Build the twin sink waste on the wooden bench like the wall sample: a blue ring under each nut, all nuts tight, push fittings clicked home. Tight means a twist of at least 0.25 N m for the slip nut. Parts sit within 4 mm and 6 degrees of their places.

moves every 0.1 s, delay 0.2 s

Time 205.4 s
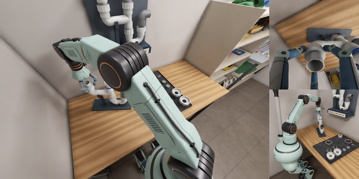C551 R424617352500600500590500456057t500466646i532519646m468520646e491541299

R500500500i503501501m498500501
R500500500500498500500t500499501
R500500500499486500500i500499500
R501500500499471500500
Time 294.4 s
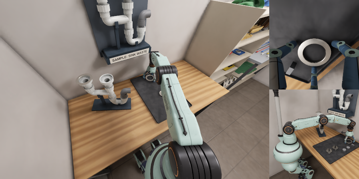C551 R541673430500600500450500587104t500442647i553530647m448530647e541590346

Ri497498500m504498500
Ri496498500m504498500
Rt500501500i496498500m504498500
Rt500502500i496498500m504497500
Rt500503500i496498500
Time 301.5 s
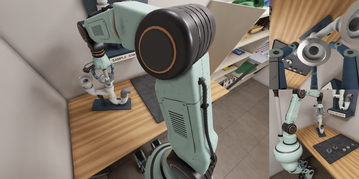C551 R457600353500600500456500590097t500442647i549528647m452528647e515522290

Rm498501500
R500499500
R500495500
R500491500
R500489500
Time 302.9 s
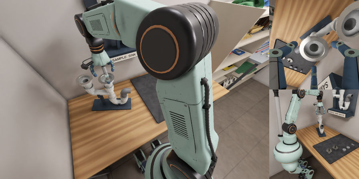C551 R457592353500600500456500590093t500447647i548527647m452527647e516521289

R526483507t500502500i490494500m510494500
R540498511t500511500i490494500m510494500
R546512512500499500500t500512500i489494500m511494500
R547521512t500512499i489494499m511494499
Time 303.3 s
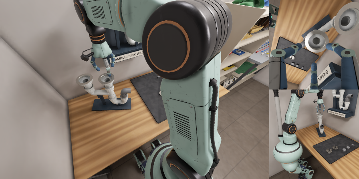C551 R465584355500600500455500590071t500454647i537521647m464521647e521518287

R546526511t500513499i488494499m512493499
R546529511500499499500t500512500i495497500m505497500
R545531511t500504500i496497500m504497500
R543532511t500504500i497498500m502499500
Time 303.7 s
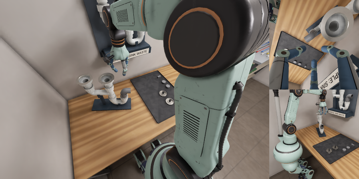C551 R486594359499600500455500589040t500471646i524514647m476514647e528516285

R543533511500499500500t500507497i489494496m511494496
R543534510t500502500i498499500m502499500
R542534510t500508497i489494495m511494495
R541534510501499499500t500498502i504502502m496502502
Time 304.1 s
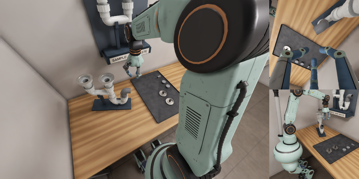C551 R505608364499600500453500588025t500478645i518510645m483510645e531516288

R541535510
R541536510
R540535511500499500500
R540535510t500499500
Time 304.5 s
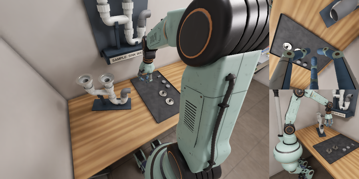C551 R523623368499600500452500588028t500478647i519511646m481511646e534519295

R541536510
R541536510501499499500
R540535510
R540535509
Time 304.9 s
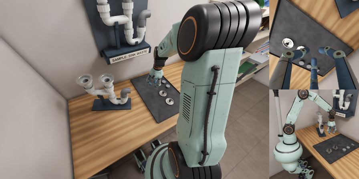C551 R541639373499600500451500587031t500477647i520512647m480512647e539525306

R540534509
R537531509
R528523507
R518515505
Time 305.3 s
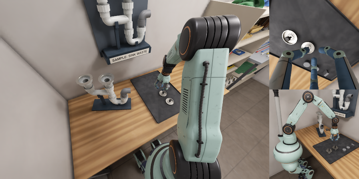C551 R559654377500600500451500587031t500477647i520512647m480512647e547533316

R508506502
hold
hold
hold
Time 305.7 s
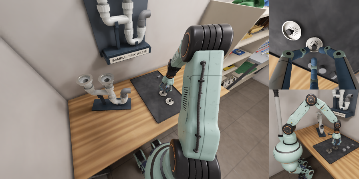C551 R565659378500600500451500587031t500477647i520512647m480512647e549536319

hold
R499507498
R498514497
R498521498
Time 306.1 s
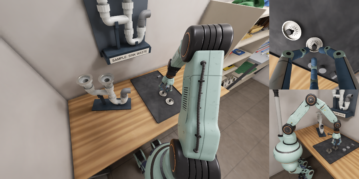C551 R565660378500600500451500587031t500477647i520512647m480512647e549536320

R499524499
R500521500
R500514500500499500500
R500507500
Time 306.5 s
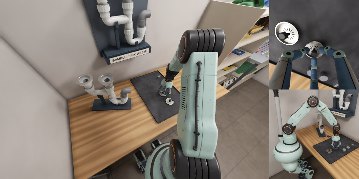C551 R565670377500600500451500587031t500477647i520512647m480512647e550541324

R500502500500500500500
hold
hold
Rt500512500i489494500m510494500
Rt500504499i495497498m505497498
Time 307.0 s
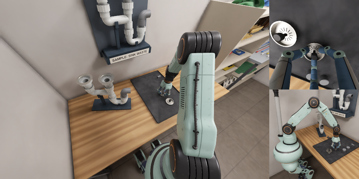C551 R565671378500600500450500587031t500477647i520512647m480512647e550542325

Rt500508497i490494496m510494496
Rt500510495i487493493m513492493
Rt500503501i498499501m502499501
Rt500497502i503502502m497502502
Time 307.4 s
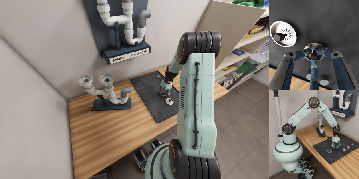C551 R565671377500600500450500587010t500486644i511506644m489506644e550542325

Rt500499500i499500499m501500499
Rt500505496i492496495m508496495
R500495500t500507496i490494494m510495494
R500488500t500507497m509495496
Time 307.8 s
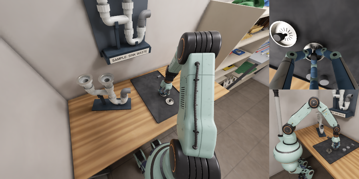C551 R565671377500600500450500587008t500487645i510506644m490505644e550542325

R496476499
R489463498
R479455497i493496496
R471454495
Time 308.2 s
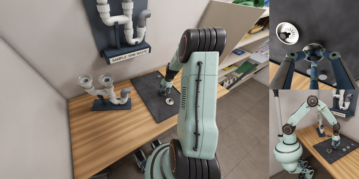C551 R563661377500600500450500587004t500489644i508505643m492504644e548536319

R466457493
R464459493
R462460493499501500500
R460462493
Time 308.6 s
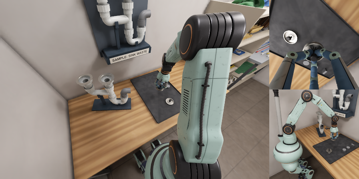C551 R548642375500600501450500587004t500489644i508505643m492504644e541526307

R459464493
R458465492
R457466492
R456466492500501501500
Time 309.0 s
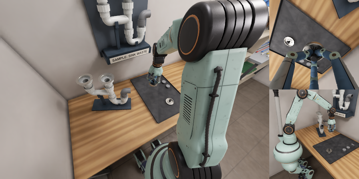C551 R531626371501600500451500587004t500489644i508505643m492504644e535520297

R456468492
R455469492
R454470491
R453470491
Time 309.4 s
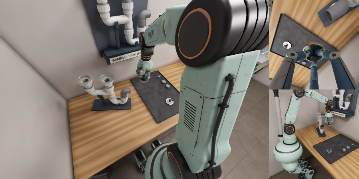C551 R511612368500600500452500588004t500489644i508505643m492504644e532517290

R453473491
R453474491
R452475491500501500500
R451477491
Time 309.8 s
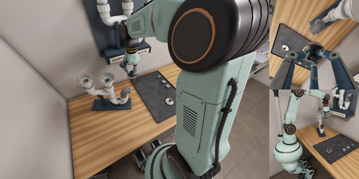C551 R490599364500600500452500588004t500489644i508505643m492504644e527517288

R449479491
R448481490
R448483490
R447486490
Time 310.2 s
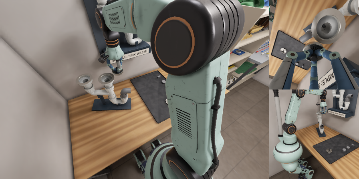C551 R469590360501600500453500588004t500489644i508505643m492504644e519520291

R447492490
R446496489500501501500
R446502489
R449508490
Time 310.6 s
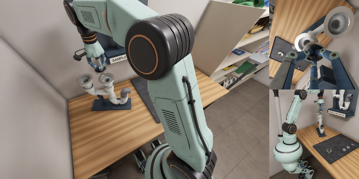C551 R445585356500600500453500588004t500489644i508505643m492504644e506528295

R459511492
R472510495
R485507497
R495503499
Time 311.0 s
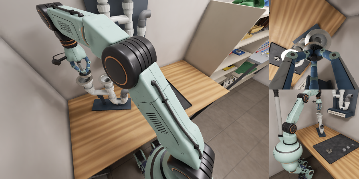C551 R427589353500600500453500588004t500489644i508505643m492504644e494538298

hold
Ri493496497m507495495
hold
hold
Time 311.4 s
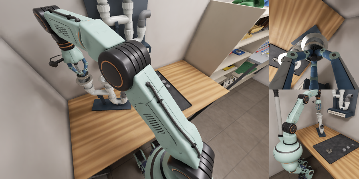C551 R426590352500600500453500588004t500489644i509505643m492504644e493539298

R497503499504500497500t500503498i495497497m505497496
R495506498508500495500t500502500i497498499m503498498
R495508497508500495500t500502499
R498507497506500496500
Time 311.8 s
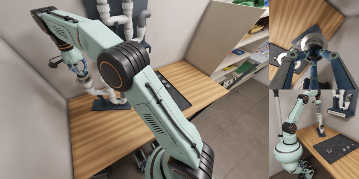C551 R425592352504600506453497588005t500488644i508504644m492504643e491539297

R500507499504500498500i497498498
R500506499
R500504499499500500500
R499503499498500501500
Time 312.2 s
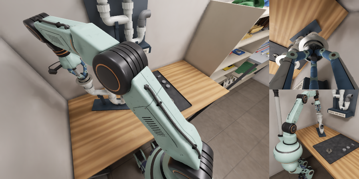C551 R424595351507599512453493588005t500488644i509505644m491504644e491538295

R499503500496500502500
R500503500495500503500
R501504501494500504500i497497498
R501504502494500504500
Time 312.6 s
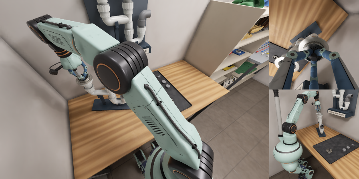C551 R424596351504600507453496588005t500488644i509505644m492504644e491539296

R501505502496500503500
R501506501498500502500m504498498
R501507500
R500508500499500500500i496497498
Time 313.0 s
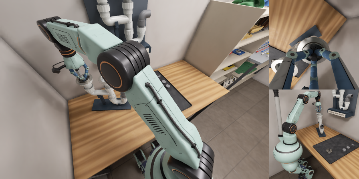C551 R424598352500600501453499589005t500488644i509504644m492504644e492539298

R500505500
Rt500505498i495497497m505497497
Rt500506498i493496496m506497497
Rt500507497i492495495m507496496
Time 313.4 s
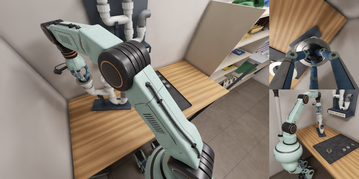C551 R424600352500600500453500589004t500488645i508504644m492504643e492539298

Rt500505498i494496497m506497497
R500500500t500501499i498499499m502499499
R500499499t500498500i501500500m499501500
R500497499
R501495499i501500500
R501496499
hold
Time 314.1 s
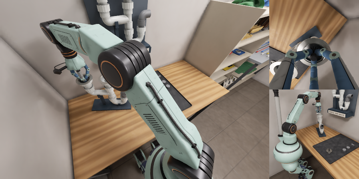C551 R425599351500600500453500589008t500486645i510505644m491505644e493539298

Rm500499500
hold
Rt500494500i506503500m494503500
R500499500t500489501i510506501m489506502
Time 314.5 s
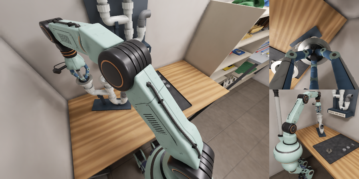C551 R425599351500600500453500589008t500486645i510505644m491505644e493539298

R500497500i510507501m489507502
R500491500t500495501i506505501m493505502
R500485500t500499501i503502501
R500482500t500500501i501501501
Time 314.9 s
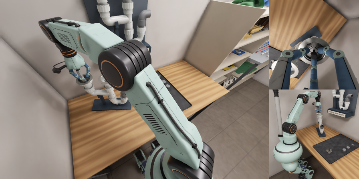C551 R425597351500600500453500589031t500476646i520511645m480511646e493539298

R500483500
R500489500m499500501
hold
hold
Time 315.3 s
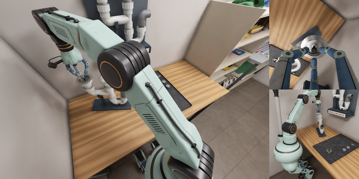C551 R425590351500600500453500588032t500476647i521512646m479512646e492539298

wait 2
R500492500
R501483500
R505476500
R513473501
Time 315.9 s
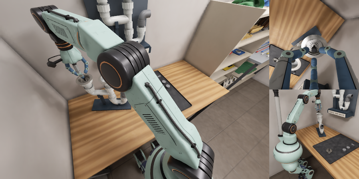C551 R425588351500600500453500589033t500476647i521512646m478512647e492540298

R530479502
R545490502
R553502502
R554510503500499500500
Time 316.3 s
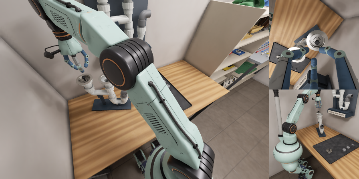C551 R434579351500600500453500588033t500476647i521512646m478512647e501531295

R552515503
R551517502
R551520502
R551522502500499499500
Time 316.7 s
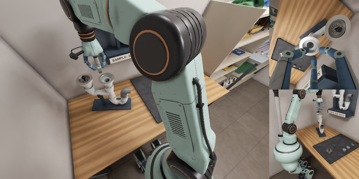C551 R457583352499600500453500588033t500476647i521512646m478512647e518519288

R550523503
R549524503
R548525502
R548526502
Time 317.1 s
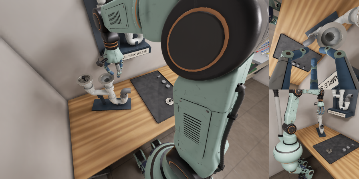C551 R479593353499600500452500588033t500476647i521512646m478512647e528515282

R548527502500499499500
R547527502
R547528503
R547528502500499500500
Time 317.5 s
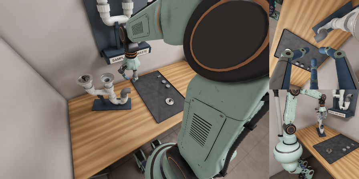C551 R500605354500600500451500587033t500476647i521512646m478512647e533513279

R547529502
R546530502
R545531502
R546531502
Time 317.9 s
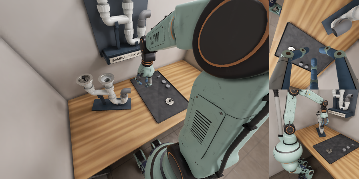C551 R521618355499600500450500587033t500476647i521512646m478512647e536513281

R546532502500499499500
R545532502
R544532502
R544533502
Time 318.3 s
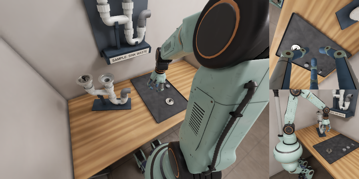C551 R541632355499600500450500586033t500476647i521512646m478512647e539516289

R543534502
R542534502501499499500
R541533502
R538531502
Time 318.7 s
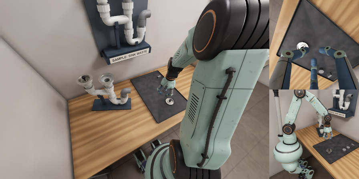C551 R560646356500600500449500586033t500476647i521512646m478512647e546521301

R528524502500500500500
R517515501
R508507500
hold
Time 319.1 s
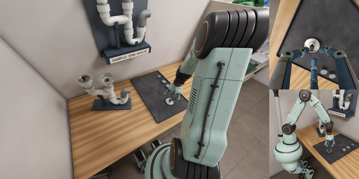C551 R574658356499600500449500586033t500476647i521512646m478512647e553527309

hold
hold
R500500500
hold
hold
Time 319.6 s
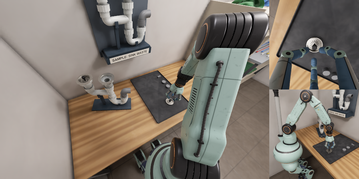C551 R575659356500600500449500586033t500476647i521512646m478512647e553527309

R499506500
R499514499
R499522499
R499525500
R499521500
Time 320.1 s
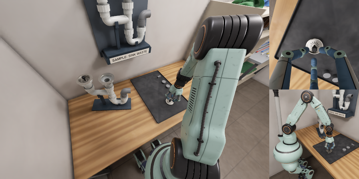C551 R575664356500600500449500586033t500476647i521512646m478512647e554530313

R500514500
R500507499
R500502500
hold
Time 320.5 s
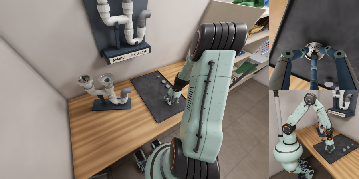C551 R575671356500600500449500586033t500476647i521512646m479512647e555534317

hold
Rt500506500i496497500m506497500
Rt500512500i490494500m511494500
Rt500512500i490494500m511494500
Rt500503499i497498499m504498498
Rt500507497i491495496m510495495
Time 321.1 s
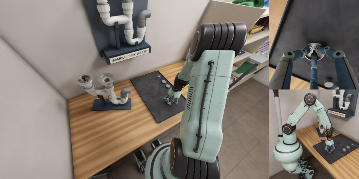C551 R575671356500600500449500586018t500484647i516509647m485508647e555534317

Rt500510495i487493493m513493492
R500499500t500511495i487493493m514492493
R500493500m510494494
R498484500
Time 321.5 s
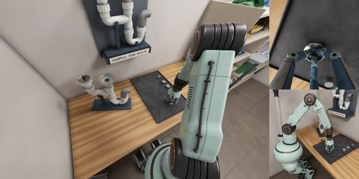C551 R575671356500600500449500586004t500491645i510505645m492505644e555534317

R490471500
R479462499
R470459499
R464460499
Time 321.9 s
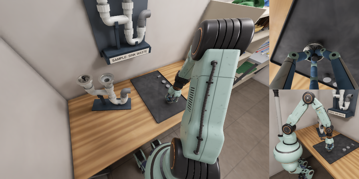C551 R572662356500600500449500586004t500491645i509505645m492504644e551527309

R462461499
R460462499
R459464499
R459465499
